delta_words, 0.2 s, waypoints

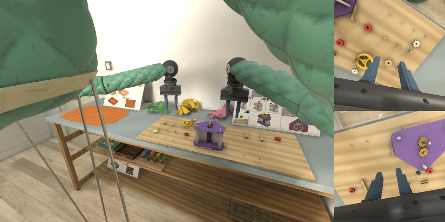R 285 293 676, -1 100 0, -89 0 45, 29. L 9 299 841, -1 100 -1, -98 0 20, 41. Base. Camera 458, -2 36 93, 100 5 0

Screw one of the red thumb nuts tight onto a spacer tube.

R right 142 up 25 near 41 tipaway 0 L right 67 down 85 near 58 ccw 22 B500500500
